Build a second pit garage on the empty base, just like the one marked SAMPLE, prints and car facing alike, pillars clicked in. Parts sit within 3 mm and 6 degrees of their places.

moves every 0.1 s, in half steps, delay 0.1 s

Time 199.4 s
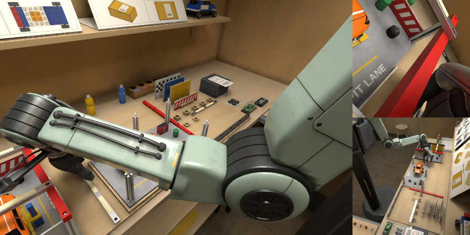C535 R449612336539591515428521566016t519532649i521580650m508553589r487548580e536553295

R499510503
R496506502
R495504504i499501500
R493504508
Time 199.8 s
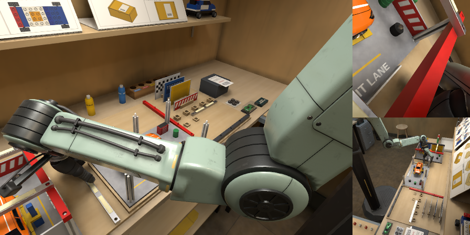C535 R449614336539591515427521566015t519532649i521580650m508553589r487548580e535553295

R491502513
R484502521i499504500
R477502527
R474502528i499504501
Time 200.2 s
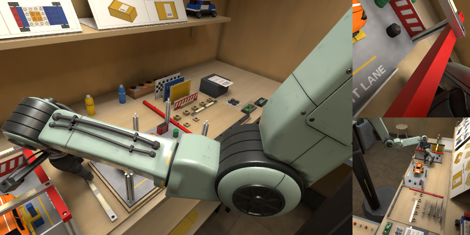C535 R447614339539591515428521566015t519532649i520578650m508553589r487548580e533552297

R474500528i499505501
R476500529
R475500530
R474502528
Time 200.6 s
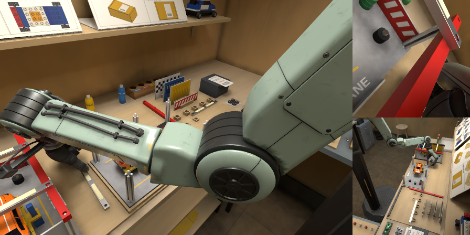C535 R441615346540591515428521566016t519532649i520581650m508553589r487548580e526550300

R475502527
R475500527i499503501
R476502529
R475502530
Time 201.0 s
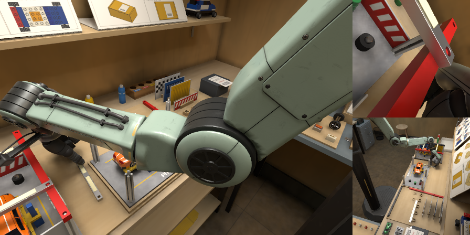C535 R435615352540591515428521566016t519532649i520581650m508553589r487548580e519546303

R475502530
R474502528
R475502527i499504500
R482502522
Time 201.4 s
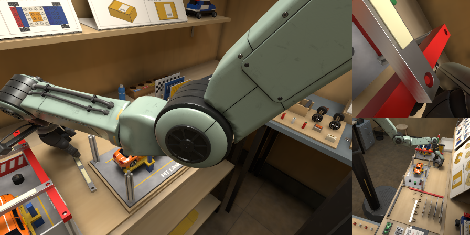C535 R430614357540591515428521566016t519532649i520580650m508553589r487548580e512542307

R491500513
R495498504498500501500
R498496501i500501500
R500492500i500500501
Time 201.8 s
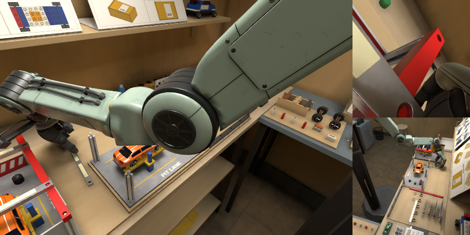C535 R427615361540591514428521566017t519532649i520583650m508553589r487548580e509539309

R500486500i500498500
R498482501
R498480501i500497499
R498486501
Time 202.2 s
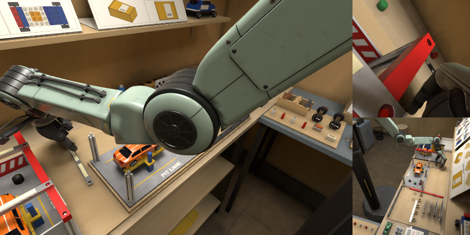C535 R427612362539591514428521566017t519532649i520582650m508553589r487548580e509540309

Ri500499500
R500500500
hold
R500496500
R500480500
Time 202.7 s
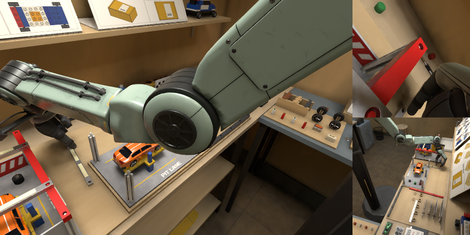C535 R427610362539591514428521566016t519532649i520581650m508553589r487548580e509539309

R503458501
R506434504
R514420511500498500500
R531416523501496497500
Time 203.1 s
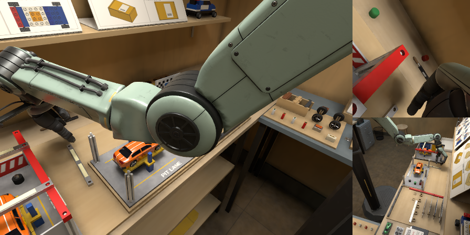C535 R427601362539591514427521566016t519532649i520581650m508553589r487548580e511540309

R550424536501496497500
R568446549499496498500
R579468557499494498500
R585486561499492498500
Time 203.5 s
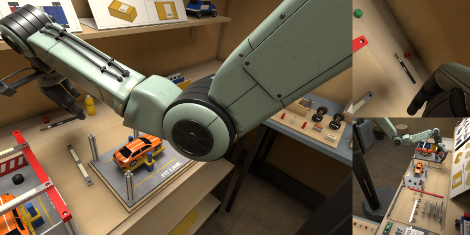C535 R437585369538591516425520563016t519532649i520581650m508553589r487548580e517544311

R587496560499492498500
R585500561501494497500
R584502559502494499500
R584502559502492499500
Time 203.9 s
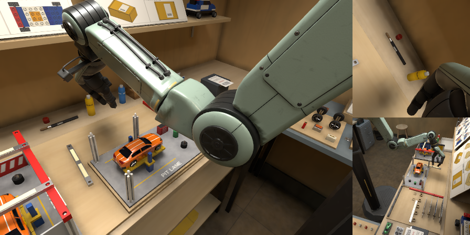C535 R456584383538591518422521558016t519532649i520581650m508553589r487548580e529548313

R585500561501492497500
R585498561499492498500
R584500559500492500500
R584500559502494499500
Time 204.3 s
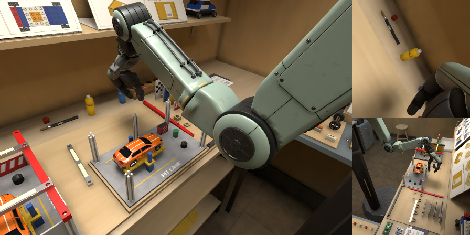C535 R475584396537591520418521553016t519532649i520581650m508553589r487548580e539551315

R586500558502494499500
R584500559500492500500
R584500559499492498500
R585500561501494497500
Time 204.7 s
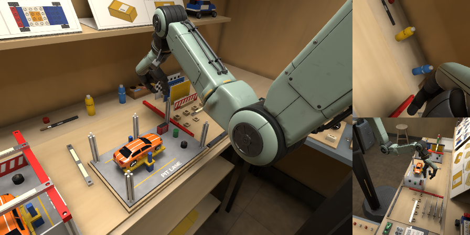C535 R493584410535591523415521548016t519532649i520581650m508553589r487548580e546552318

R584500559502494499500
R584500559500492500500
R584500559500492500500
R584498559502494499500
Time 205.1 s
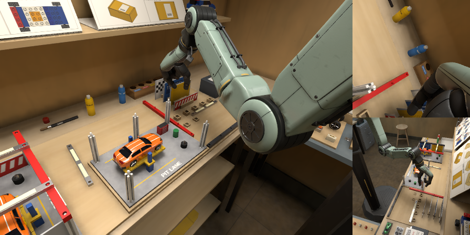C535 R510584421534591525413521544016t519532649i520581650m508553589r487548580e551551324

R584500559502494499500
R584500559500492500500
R586500558500492500500
R585498561502492499500
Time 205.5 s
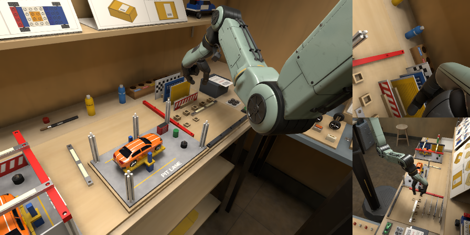C535 R531584436532591527410521538016t519532649i520581650m508553589r487548580e556548333

R584502559502494499500
R583514558500494500500
R577528554500492500500
R567550547502494499500
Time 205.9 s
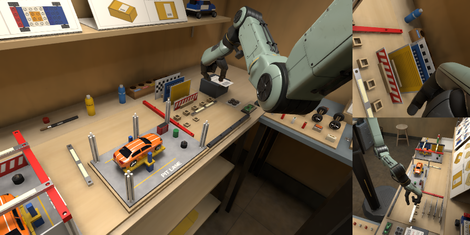C535 R549585450531591529408521533016t519532649i520581650m508553589r487548580e563542344

R553572537502496499500
R533582522
R514580511502498499500
R504564503
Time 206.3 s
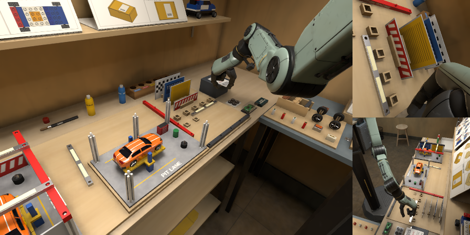C535 R561600459530591529407521530016t519532649i520581650m508553589r487548580e568537352

R499544498
R498522496
hold
hold
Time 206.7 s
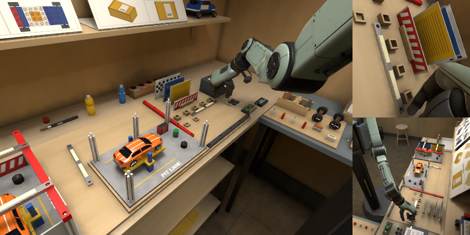C535 R562610459530591530407521529016t519532649i520581650m508553589r487548580e568536353

hold
hold
R497512499
R497522499
